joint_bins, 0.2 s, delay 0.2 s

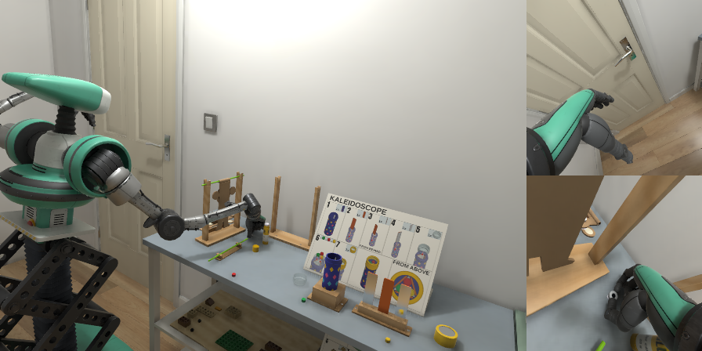R joints 43 20 20 65 33 -78 -51, 612 -426 -1, 2 -1 -100, 92 40 1, 5, tips 19 33 107, 18 62 107, 7 45 63, -10 43 56, -22 42 51. L joints 77 110 -36 112 105 -80 9, 380 462 380, 0 0 -100, -100 0 0, 96, tips 15 12 123, 21 -106 124, 4 -106 125, -13 -107 122, -28 -104 102. Torso joints 208. Base. Camera -552 -1209 677, 81 52 -27, 56 -83 8

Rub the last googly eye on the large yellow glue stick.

128 128 128 128 128 128 128 6 128 128 128 128 128 128 128 127 130 128 128 129 129 127 129 128 128 128 128 128 128 128 255 128 128 128 128 128 128 128 128 128 128 128 128 128 128 128 128 128 128 128
